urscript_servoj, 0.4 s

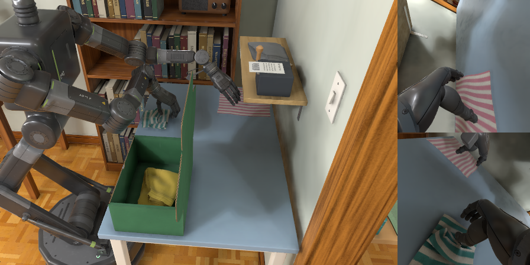R joints 53 -16 -85 72 17 -89 85, 393 202 792, -7 0 -100, 100 -1 -7, 38, tips 15 20 125, 21 73 125, 4 74 125, -12 75 122, -28 77 109. L joints 48 28 -29 53 67 -49 -80, 674 303 818, 47 19 -86, -44 90 -4, 96, tips 15 12 123, 21 -106 124, 4 -106 126, -13 -107 122, -28 -103 103. Torso joints 310. Base. Camera 526 -984 1623, 1 78 -62, 100 0 1
servoj([0.9219, -0.2781, -1.4865, 1.2484, 0.2938, -1.5576, 1.4868]) # right
rq_move(153) # right
set_thumb([0.015, 0.020, 0.125]) # right
set_index([0.021, 0.073, 0.125]) # right
set_middle([0.004, 0.074, 0.125]) # right
set_ring([-0.012, 0.075, 0.122]) # right
set_little([-0.028, 0.077, 0.109]) # right
servoj([0.8463, 0.4902, -0.5144, 0.9214, 1.1659, -0.8616, -1.3986]) # left
rq_move(0) # left
set_thumb([0.015, 0.012, 0.123]) # left
set_index([0.021, -0.106, 0.124]) # left
set_middle([0.004, -0.106, 0.126]) # left
set_ring([-0.013, -0.107, 0.122]) # left
set_little([-0.028, -0.103, 0.103]) # left
set_torso([0.310])
set_base([0.000, 0.000, 0.0000])

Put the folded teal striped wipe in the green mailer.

servoj([0.9161, -0.2783, -1.4903, 1.2375, 0.2885, -1.5461, 1.4871]) # right
rq_move(152) # right
set_thumb([0.015, 0.020, 0.124]) # right
set_index([0.021, 0.074, 0.125]) # right
set_little([-0.027, 0.077, 0.109]) # right
set_thumb([0.015, 0.012, 0.124]) # left
set_ring([-0.012, -0.107, 0.122]) # left
set_little([-0.028, -0.105, 0.102]) # left
set_base([0.000, 0.000, 0.0001])
